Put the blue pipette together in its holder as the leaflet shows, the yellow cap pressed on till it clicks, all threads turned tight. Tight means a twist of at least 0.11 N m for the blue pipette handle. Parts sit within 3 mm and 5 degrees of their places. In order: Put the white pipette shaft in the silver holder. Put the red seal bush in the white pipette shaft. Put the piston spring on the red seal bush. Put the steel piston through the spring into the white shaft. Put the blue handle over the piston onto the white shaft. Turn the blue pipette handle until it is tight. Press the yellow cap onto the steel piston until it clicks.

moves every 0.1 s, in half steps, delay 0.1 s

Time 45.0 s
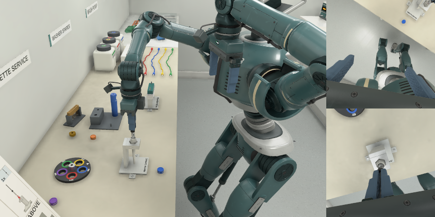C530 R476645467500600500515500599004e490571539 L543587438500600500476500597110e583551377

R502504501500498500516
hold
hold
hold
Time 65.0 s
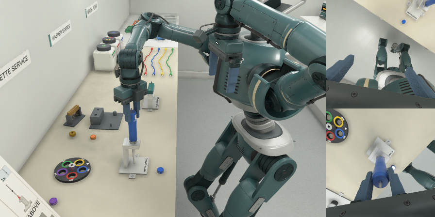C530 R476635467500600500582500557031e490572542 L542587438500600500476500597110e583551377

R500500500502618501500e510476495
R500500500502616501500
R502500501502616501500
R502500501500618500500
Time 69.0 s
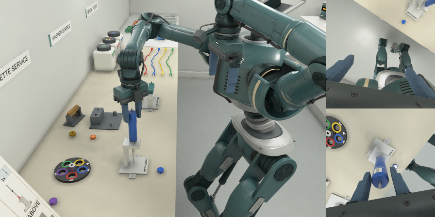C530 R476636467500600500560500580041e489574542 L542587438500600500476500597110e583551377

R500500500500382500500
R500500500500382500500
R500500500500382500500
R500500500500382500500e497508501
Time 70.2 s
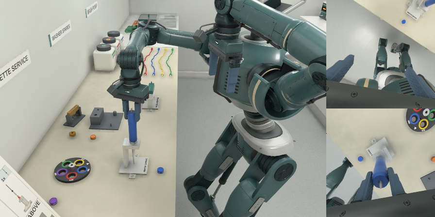C530 R476636467500600500408500539030e487580542 L542587438500600500476500597110e583550377

hold
R500500500500528500500
R500500500500558500500
R500500500500586500500
R500500500500606500500e504482499
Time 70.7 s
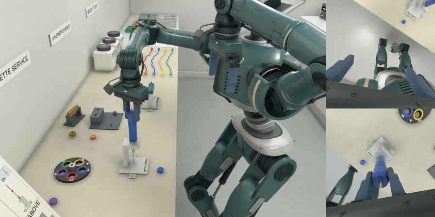C530 R476636467500600500429500570030e487579542 L542587438500600500476500597110e583550377

R500500500499616502500
R500500500499618502500
R500500500500618500500
R498500499500618500500
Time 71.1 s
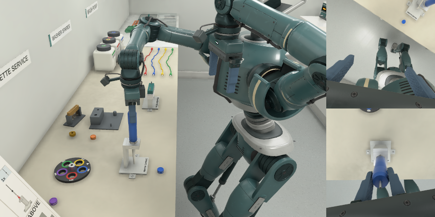C530 R476636467500600500506500600030e488576542 L542587438500600500476500597110e583551377

R500500500500618500500e506478494
R500500500500618500500
R500500500500618500500
R500500500502618501500
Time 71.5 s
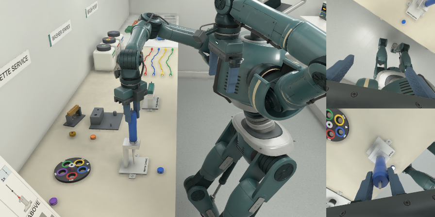C530 R476636467500600500580500560030e489572542 L542587438500600500476500597110e583551377

R500500500502620501500
R500500500500618500500e510476495
R500500500500618500500
R502500501500618500500
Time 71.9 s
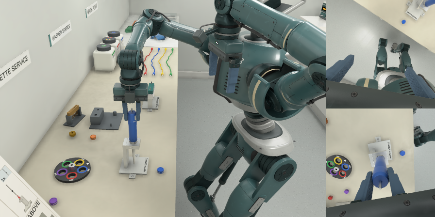C530 R476636467500600500597500477030e491568540 L542587438500600500476500597110e583551377

R502500501500618500500
R502500501501618498500
R502500501501618498500e514472488
R502500501501618498500
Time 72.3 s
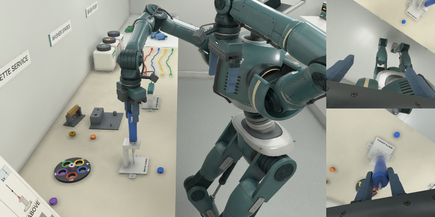C530 R476636467499600500546500411030e494563539 L542587438500600500476500597110e583551377

R502500501501618498500
R500500500500618500500
R500500500500618500500
R500500500500618500500
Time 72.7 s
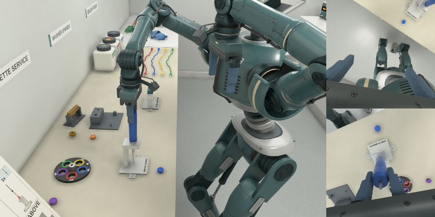C530 R476636467499600500461500408030e497558537 L542587438500600500476500597110e583551377

R502500501501618498500e521472479
R502500501503614499500
R502500501503592499500
R502500501503564499510
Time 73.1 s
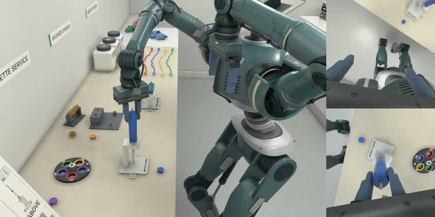C530 R476636467499600500407499463030e501552533 L542587438500600500476500597110e583551377

R501500503501534498500
R500500500500512500500
hold
R500500500502496501500
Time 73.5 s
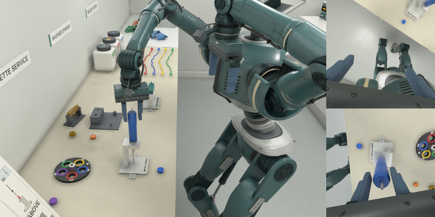C530 R476636467499600500402499478040e502551532 L542587438500600500476500597110e583551377

R500500500500474500500
R500500500500448500500
R499500502500420500500
R498500499500400500500
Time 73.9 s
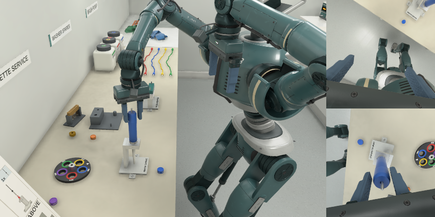C530 R476636467499600500416500445040e500554534 L542587438500600500476500597110e583551377

R498500499500392500500
R500500500500392500500
R500500500500392500500
R500500500500390500500
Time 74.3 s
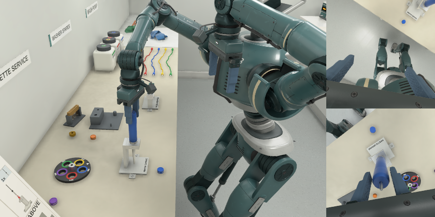C530 R476636467500600500480500402040e496559537 L542587438500600500476500597110e583551377

R498500499500390500500
R500500500500390500500e489520509
R499500502500392500500
R500500500500392500500
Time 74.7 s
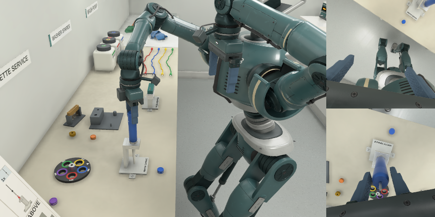C530 R476636467500600500557501418040e493564539 L542587438500600500476500597110e583551377

R500500500500390500500
R500500500500390500500
R500500500500390500500e494514506
R500500500500390500500
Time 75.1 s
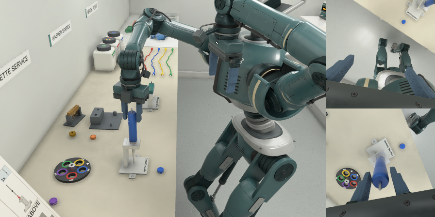C530 R476636467500600500599501485040e491569541 L542587438500600500476500597110e583551377

R500500500500390500500
R500502500500394500500
R500502500500416500500
R500500500500442500487
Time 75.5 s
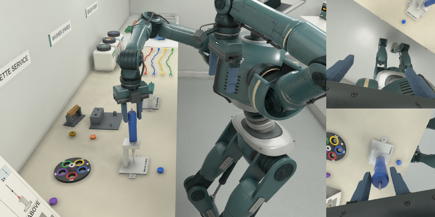C530 R476636467499600500584500555040e489572542 L542587438500600500476500597110e583551377

R500500500500468500500
hold
hold
hold
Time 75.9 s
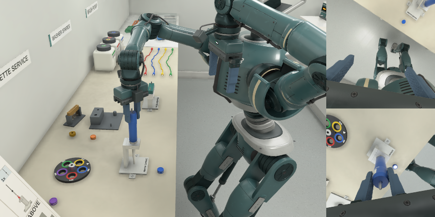C530 R476636467500600500575500566030e489573542 L542587438500600500476500597110e583551377

R500500500500500500496
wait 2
R500500500500528500500
R500500500500558500500e505486497
R500500500500586500500
R500500500500604500500
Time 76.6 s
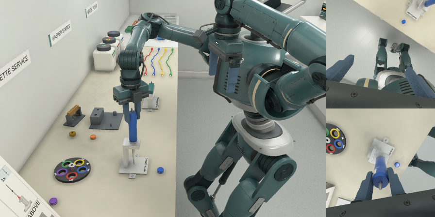C530 R476636467500600500590500543030e490571541 L542587438500600500476500597110e583551377

R500500500500614500500
R500500500500614500500e511476493
R500500500500614500500
R500500500502616501500
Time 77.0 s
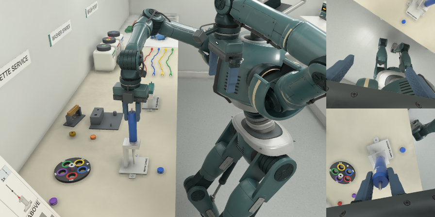C530 R476636467500600500593500463030e492567540 L542587438500600500476500597110e583551377

R500500500502618501500
R500500500500612500500
R500500500500590500500
R500500500500564500500e509482492
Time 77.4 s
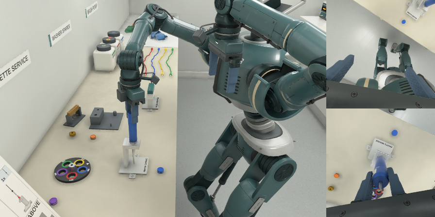C530 R476636467500600500536500407030e494563539 L542587438500600500476500597110e583551377

R500500500500544500500
R502500501500534500500
R502500501500528500500
R500500500500526500500
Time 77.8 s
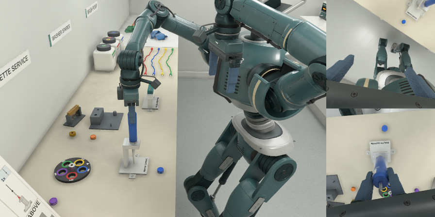C530 R476636467499600500505500400030e495561538 L542587438500600500476500597110e583551377

R500500500501526498500
R500500500501526498500
R502500501500520500500
R502500501500514500500
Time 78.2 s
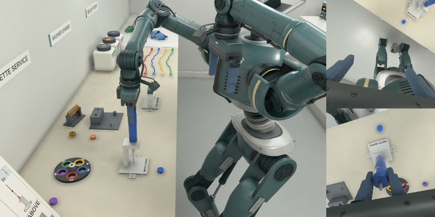C530 R476636467500600500487500401030e495560537 L542587438500600500476500597110e583551377

R502500501500510500500
R500500500501510498500
R500500500501510498500
R500500500500510500500
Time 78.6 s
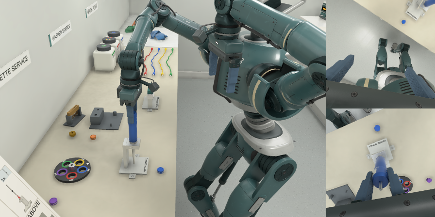C530 R476636467500600500479500402030e496559537 L542587438500600500476500597110e583551377

R502500501502510501500
R500500500502510501500
R500500500500498500500
hold
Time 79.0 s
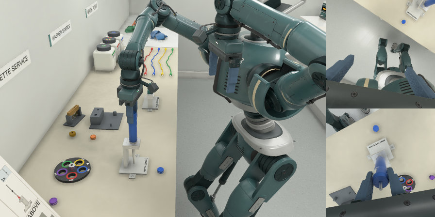C530 R476636467499600500474500403030e496559537 L542587438500600500476500597110e583551377

hold
hold
hold
R500500500500494500500
R500500500500490500500
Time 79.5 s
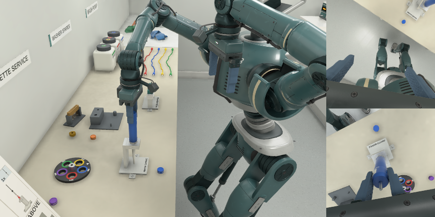C530 R476636467499600500478500403030e496559537 L542587438500600500476500597110e583551377

hold
R500500500500498500514
hold
hold
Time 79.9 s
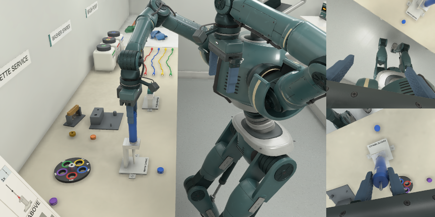C530 R476636467499600500481500402040e496559537 L542587438500600500476500597110e583551377

hold
R500498500
R500488500500502500500
R499472502500508500500
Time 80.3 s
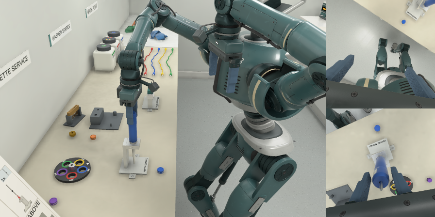C530 R476635467499600500480500402044e496559537 L542587438500600500476500597110e583551377

R496446507500516500500
R491430516500522500486
R480436536500528500500
R472456556500530500500
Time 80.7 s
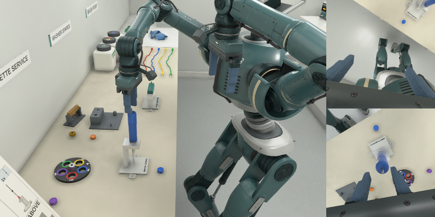C530 R474623471499600500465500406034e498553542 L543587438500600500476500597110e583551377

R469484564501534498500
R468508561501536498500
R465528569500532500500
R460540580500530500500
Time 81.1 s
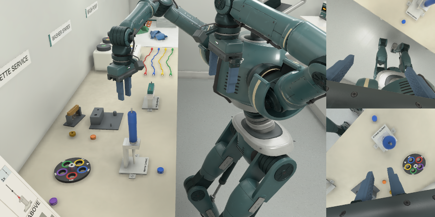C530 R467623485499600500443500418030e498553552 L542587438500600500476500597110e583551377

R456544585500530500500
R456546587500528500500e489530561
R456546585500528500500e487544567
R456546587500528500500e489548566
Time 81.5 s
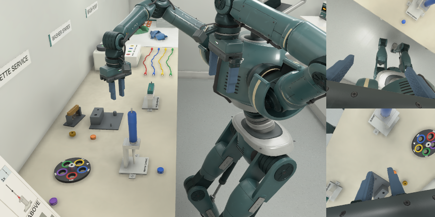C530 R457632503500600500427499432030e496559566 L542587438500600500476500597110e583551377

R456546587500528500500e493550561
R456544587502528501500e497548556
R456544585502528501500e499542548
R456544585500528500500e500546546
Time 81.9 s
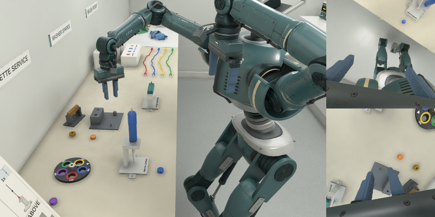C530 R448642522500600500414500448030e495569578 L542587438500600500476500597110e583551377

R456546587500528500500e502544540
R456546587500530500500
R456544585500530500500
R458544585502528501500
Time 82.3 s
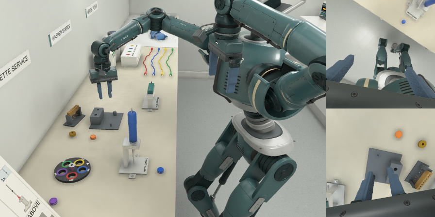C530 R438652540500600499405500468030e496578585 L542587438500600500476500597110e583551377

R459542581502530501500e499540516
R462542574500532500500e498540512
R467542565500530500500e496536505
R472542556502528501500
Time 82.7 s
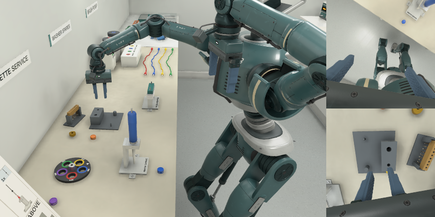C530 R430661556500600499400500490030e495586588 L542587438500600500476500597110e583550377

R474552548502522501500
R478562543500516500500
R487554527500510500500
R494536511499508502500
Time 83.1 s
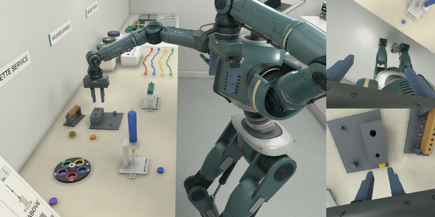C530 R425673565501600500400501503030e493593586 L542587438500600500476500597110e583550377

R498516499
hold
hold
hold
R502512501502500501500
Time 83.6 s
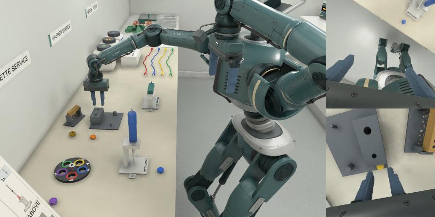C530 R425675565500600499400500505030e493594585 L542587438500600500476500597110e583550377

R502526501
R503542499
R501546498500502500500
R500540500
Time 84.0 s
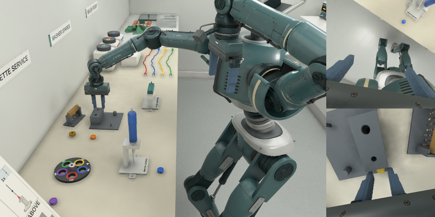C530 R425682565500600500400500506030e492598584 L542587438500600500476500597110e583550377

R500526500
R500512500
hold
hold
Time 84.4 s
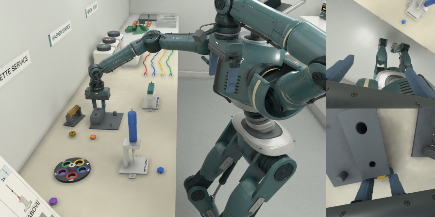C530 R425686565500600500400500506030e492601583 L542587438500600500476500597110e583550377

R500500500502500501470
hold
hold
hold
hold
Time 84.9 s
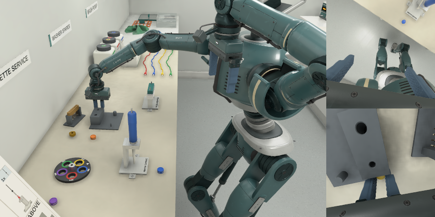C530 R425686565500600501400499506018e492600583 L542587438500600500476500597110e583550377

hold
R500488500
R500472500500498500500
R500446500500496500500
R502426494498494499500
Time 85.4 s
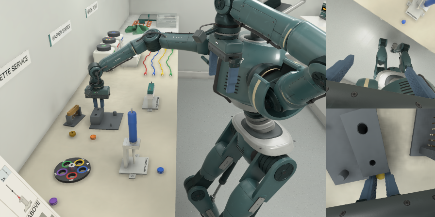C530 R425682565500600501400499505018e493597585 L542587438500600500476500597110e583550377

R512418475498494499500
R523422453500494500500
R534436433501492498500
R541448419501492498500e504456495
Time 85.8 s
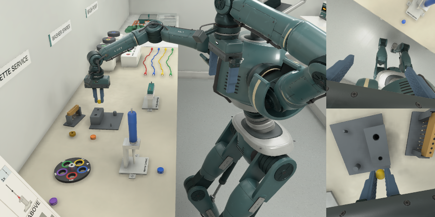C530 R429665558499600501400499500018e495587588 L542587438500600500476500597110e583550377

R544454413500494500500
R544456415500494500500
R544456415498492499500
R542456415499492497500
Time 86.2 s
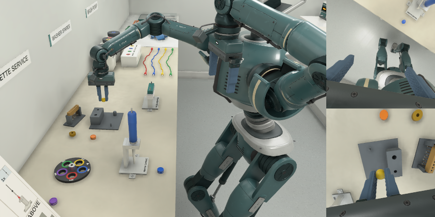C530 R438655540499600501400499495018e495579585 L542587438500600500476500597110e583550377

R542456415501494498500
R542456415500494500500
R544456415500494500500
R544456415500494500500e495466456
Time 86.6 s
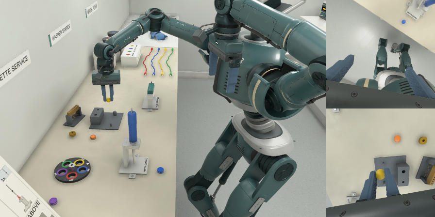C530 R447646522499600501400499490018e493574578 L542587438500600500476500597110e583550377

R544456415500492500500e495466450
R544456415498492499500e495470450
R542454415498494499500
R542456415500494500500
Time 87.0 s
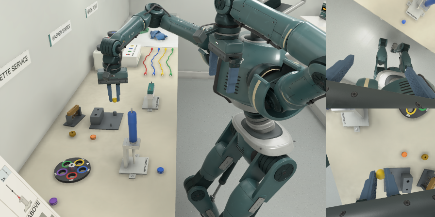C530 R457636504499600501401499485018e493567568 L542587438500600500476500597110e583550377

R542456415501494498500
R543456417501494498500
R543454417500492500500
R541456417500492500500
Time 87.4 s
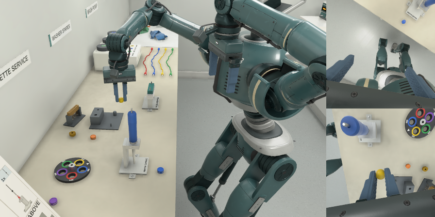C530 R467627486500600502402500481018e493562554 L542587438500600500476500597110e583550377

R538460420498494499500
R535464431498496499500
R526474452500496500500
R516484469
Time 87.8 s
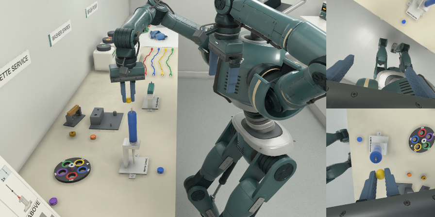C530 R475618470500600501403500476018e495559541 L542587438500600500476500597110e583550377

R507494485
R501498496
hold
hold
R497512501499500502500
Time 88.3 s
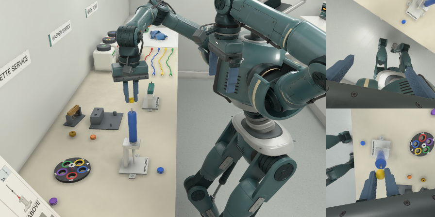C530 R476617467500600501403500476018e496559540 L542587438500600500476500597110e583550377

R497524501
R498528499
R500524500
R500520500
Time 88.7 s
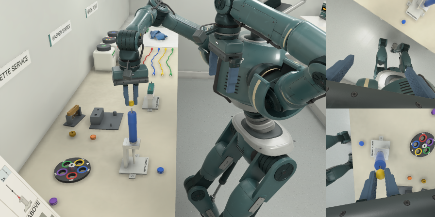C530 R476622467499600501403500476018e494560540 L542587438500600500476500597110e583550377

R499516502
hold
R500502500
hold
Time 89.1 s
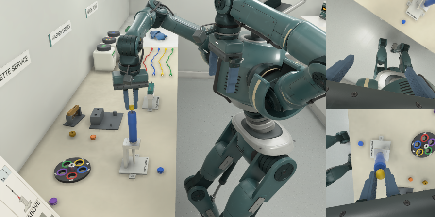C530 R476624467499600501403499476018e494561540 L542587438500600500476500597110e583550377

hold
R500506500
R500512500
R500516500
R500522500
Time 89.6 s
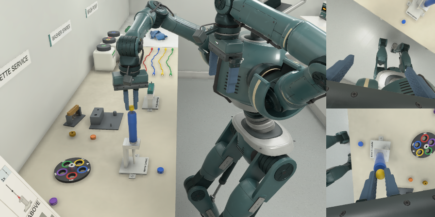C530 R476625467499600501403499476018e494561540 L543587438500600500476500597110e583550377

R500528500
R500532500501500498500
R499532502
hold
